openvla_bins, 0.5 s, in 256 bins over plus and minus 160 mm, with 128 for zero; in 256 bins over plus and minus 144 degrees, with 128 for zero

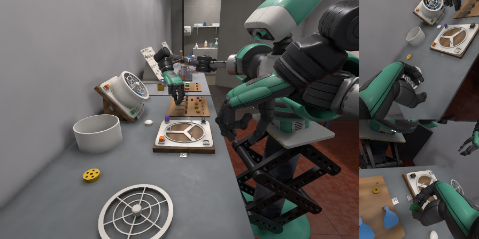R -10 -93 855, 2 91 42, 54 34 -77, 12, tips 15 32 124, 24 58 125, 7 59 125, -10 43 56, -22 41 51. L 127 32 364, 2 90 44, 87 20 -44, 24, tips 15 -27 124, 24 -67 125, 6 -66 125, -10 -41 66, -21 -39 60. Camera 1237, -1 -90 -43

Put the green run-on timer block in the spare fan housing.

166 166 48 128 109 119 0 128 128 128 128 128 128 128 128 128 128 128 128 128 128 128 128 128 128 128 128 128 65 128 128 128 128 128 128 128 128 128 128 128 128 128 128 128
